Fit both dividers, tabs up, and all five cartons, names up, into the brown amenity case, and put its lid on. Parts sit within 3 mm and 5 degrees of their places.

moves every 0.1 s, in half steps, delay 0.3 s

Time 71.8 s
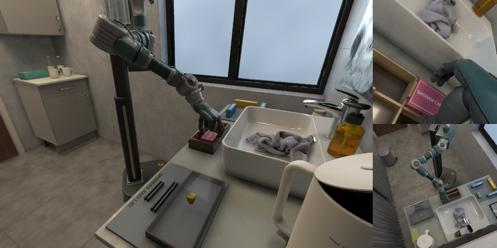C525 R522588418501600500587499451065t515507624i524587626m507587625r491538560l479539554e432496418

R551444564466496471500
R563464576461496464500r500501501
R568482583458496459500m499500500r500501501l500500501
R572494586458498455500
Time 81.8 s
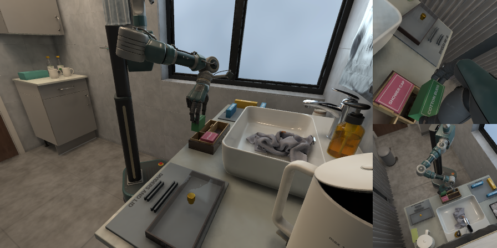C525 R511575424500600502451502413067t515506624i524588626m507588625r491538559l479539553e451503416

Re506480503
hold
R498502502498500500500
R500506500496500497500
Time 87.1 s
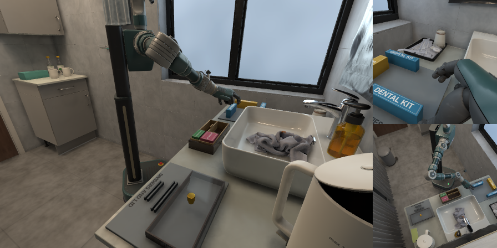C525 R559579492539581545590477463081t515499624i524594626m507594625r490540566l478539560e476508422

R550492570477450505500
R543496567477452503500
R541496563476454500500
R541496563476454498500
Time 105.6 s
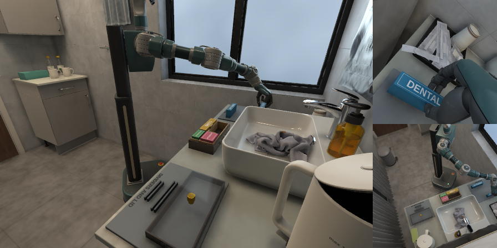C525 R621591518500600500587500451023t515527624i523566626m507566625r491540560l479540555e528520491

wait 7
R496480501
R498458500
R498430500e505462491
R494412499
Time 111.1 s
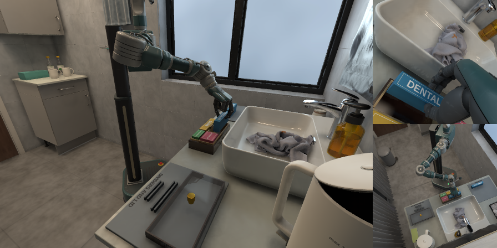C525 R539579442502600498586497450023t515527624i523566626m507566625r490538559l479540553e448507416

R498508502
R498510502
R498510502500498500500
hold
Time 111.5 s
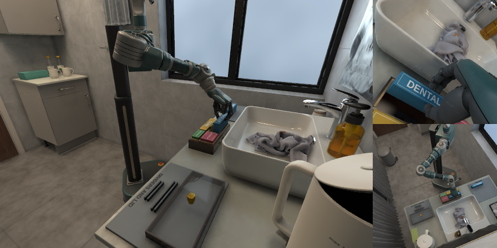C525 R539581442503600499586497450023t515527624i523566626m507566625r490538559l479540553e448507416

hold
hold
R500508502
R500518500
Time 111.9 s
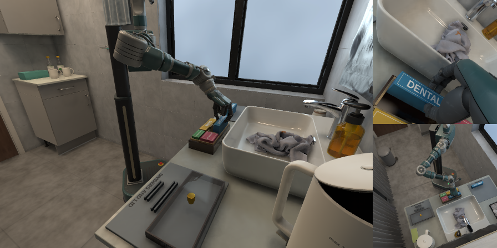C525 R539583442502600499587497451023t515527624i523566626m507566625r490538559l479540553e449506416

R500524500
R498524502
R498522502e508504501
R498520502e508506501
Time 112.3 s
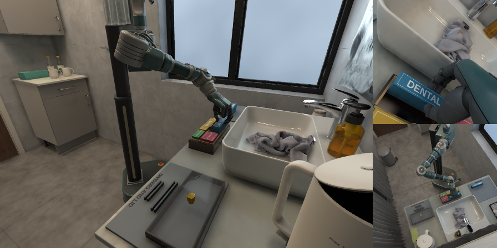C525 R539586442503600499587497450023t515527624i523566626m507566625r490538559l479540553e450506416

R500516502e508504501
R500512502
hold
R498500502
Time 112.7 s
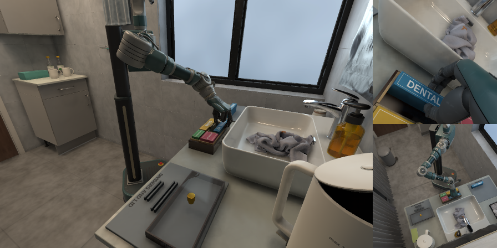C525 R539591442502600499587497451023t515527624i523566626m507566625r490538559l479540553e452507417

hold
hold
Rt501507498i499496499m500497499
R498498502t500502500i500499500m500499500
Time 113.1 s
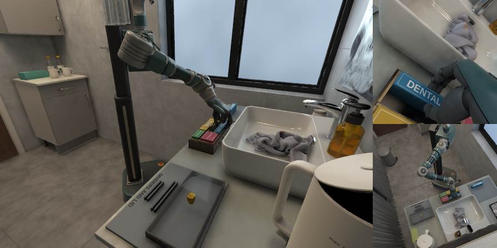C525 R540592442502600499587497450023t515527624i523566626m507566625r490538559l479540553e453507417

R498496502t500499500i500501500m500501500
Rt500499500i500501500
R500496502t500499500i500502500m500502500
R500492502t500498500i500503500m500503500
R499480504500500498500t500494500i500507500m500506500r500500501l500500501
R501464510497500493500t500493500i500508500m500507500r500501503
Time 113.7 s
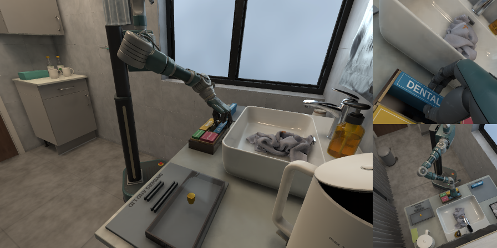C525 R539591442502600499587497450027t515525624i523567626m507567626r490538559l479540553e453507417

R506452529488500484500t500495500i500506500l500499502
R514448553480498473500r500502505
R521460574472498459500l500500502
R525478589467498451500l500500502
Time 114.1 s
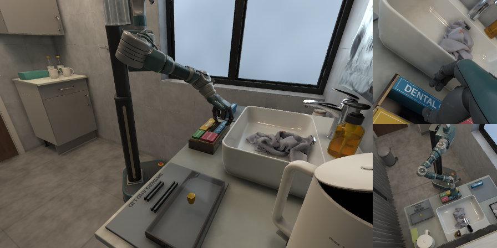C525 R540587443504600498587495451037t515521624i523573626m507573626r491538560l479540554e451507416

R528492595468498447500
R530502597470500447500r499500501l500500502e670534570
R530508599473500451500e655562588
R527510603477500462500l500500502e624578593
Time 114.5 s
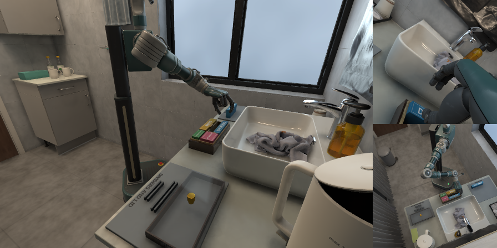C525 R545579456531592478581462456042t515519624i523576626m507575626r491540565l479539556e465507419

R532502600494500489500e582552575
R535498592511500520500
R540494585522500540500
R541494581529500551500
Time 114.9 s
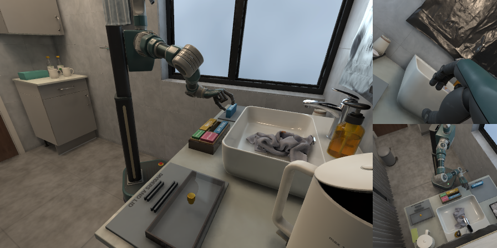C525 R555578479561569461562428469042t515518624i523576626m507575626r490540566l478539559e498518436

R539494579532498553500
R537496576533498549500e526478526
R532502570530500545500e528482530
R527506561526500540500e526490532
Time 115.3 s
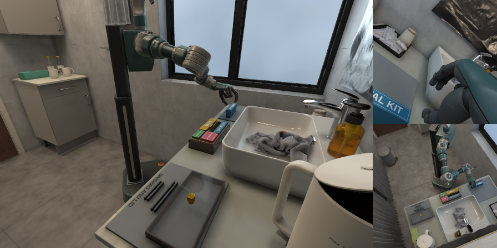C525 R562579495540587472577451459042t515518624i523576626m507575626r490540566l478539559e507518445

R518512543520500529500
R510514526511502518500
R502510512505502507500
hold
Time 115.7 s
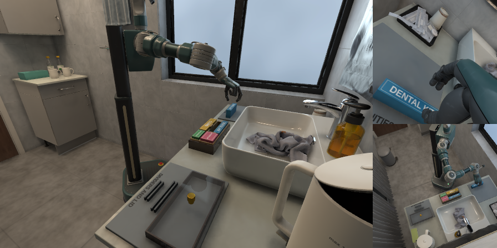C525 R570580513506600496587493452042t515518624i523576626m507575626r490540566l478539559e514515452

hold
R496500499500500500500
R498502500i500499499m499499499
R498510500t500504500i500496499m499497499r500501499
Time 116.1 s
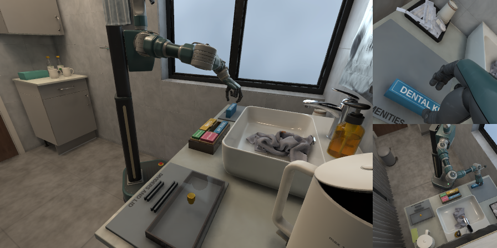C525 R570582515500600500587500451042t515518624i523576626m507575626r490540566l478539559e515516454

R498522502t500501500i500498500m500499500r500501500
R496532501t500503500i500498500m500498500
R496534499t500499500i500501500m500500501
R498530500
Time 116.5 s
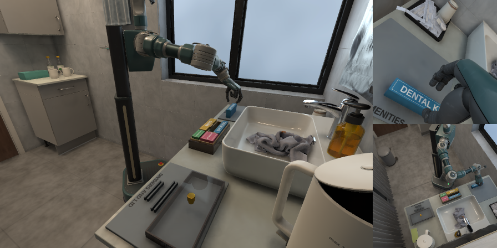C525 R570583515500600500587500451039t515520624i523574625m506574625r490540565l478539559e515516454

R498522502m500501500
R498510502
hold
hold
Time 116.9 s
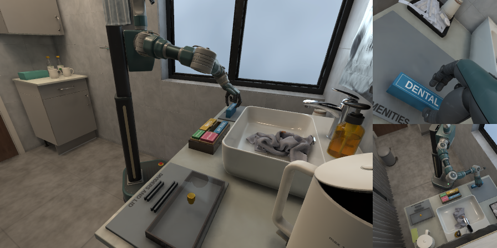C525 R570591515500600500587500451039t515520624i523574625m506574626r490541566l478539559e515519455

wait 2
Rt500505500i500496500m500495500
hold
Ri500496500m500495500
Rt500504500i500496500m500495500
Rt500503500i500496500m500495500
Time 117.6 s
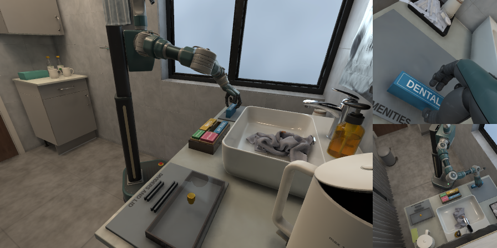C525 R570591515500600500587500451038t515520624i523574625m506573625r490541566l478539559e515520455

Rt500503500i500496500m500495500
Rt500499500i500496500m500500499
Ri500496500m500501500
Rt500502500i500501500m500498500
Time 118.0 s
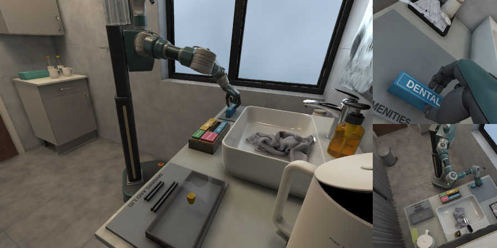C525 R570591515500600500587500451027t515526624i523568625m506567625r490541566l478539559e515520455

Rt501508499i500500499m500496500r500500499
Rt501512497i500498499m500494498r500500497l501500497
Ri500496499
Rt500510498i499495499m500494498r500500497
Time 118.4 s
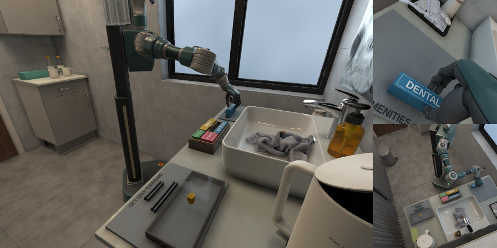C525 R570591515500600500587500451027t515524624i523565625m506567625r490541566l478539559e515520455

Rt500509498r500500497l501501498
Rl501501498
Ri500496499r500500497l500501498
hold
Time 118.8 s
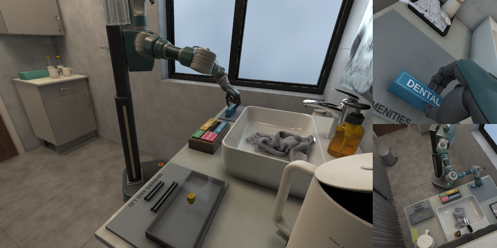C525 R570591515500600500587500451024t516527624i524566625m506565625r490540563l479539557e515520455

Rr500498499l500500498
Rr500498499
hold
Rr500499499
hold
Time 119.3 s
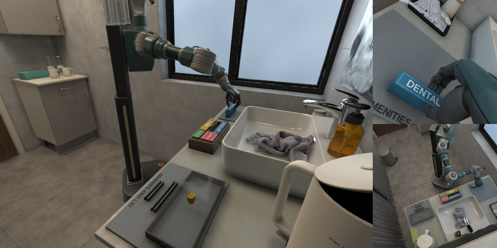C525 R570591515500600500587500451024t515527624i524566625m507565626r490539559l479540553e515520455

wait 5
R496482501
R494464497
R490444486e491470478
R484432471
R473436449
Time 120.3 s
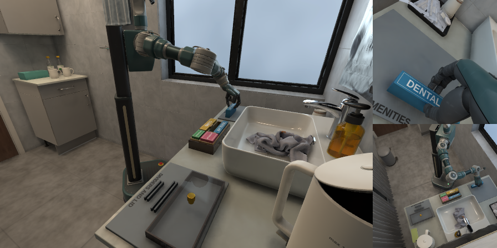C525 R570590515500600500587500451024t515527624i524566625m507565626r490538559l479540553e515519455

R462450430500498502500
R456466417
R452482412
R452492412498500500500
